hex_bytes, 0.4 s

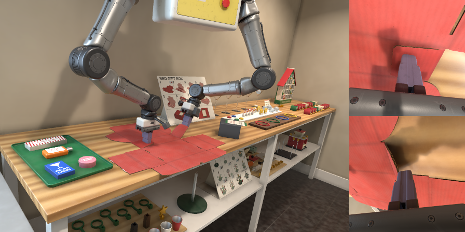R 99 357 1205, -25 94 -24, 67 35 66, 0. L -80 399 1030, 0 100 0, -72 0 -70, 0. Base. Camera 1281, 3 26 97, 99 -11 0

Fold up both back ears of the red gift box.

7FE64887B8918017FEFFF800800800800800800FFF800800800
